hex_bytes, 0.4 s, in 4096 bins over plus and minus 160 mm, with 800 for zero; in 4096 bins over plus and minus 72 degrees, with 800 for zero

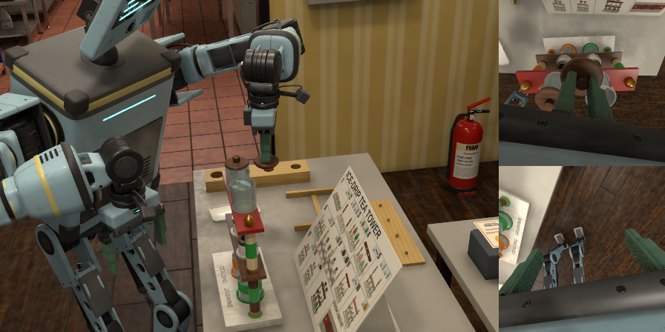R -262 739 1015, 0 100 0, -68 0 -74, 110. L 1 664 1263, 0 100 0, -10 0 -100, 16. Base. Camera 1055, -3 48 88, 100 6 0

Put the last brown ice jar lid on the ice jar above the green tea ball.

8008008008008008000006B6A1D78480B7FF814E7E800800800
